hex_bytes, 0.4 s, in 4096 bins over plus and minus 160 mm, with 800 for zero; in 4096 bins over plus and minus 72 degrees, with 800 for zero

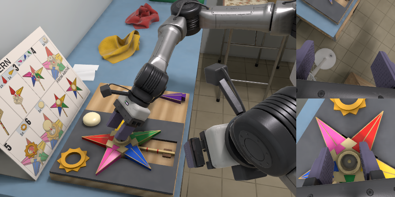R -88 602 596, -55 77 -32, -51 0 86, 44. L 118 364 315, -12 82 56, 98 0 22, 94. Base. Camera 713, 0 63 77, 100 0 0

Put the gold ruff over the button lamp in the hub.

AF1877A6170182992516F800800800800800800000800800800
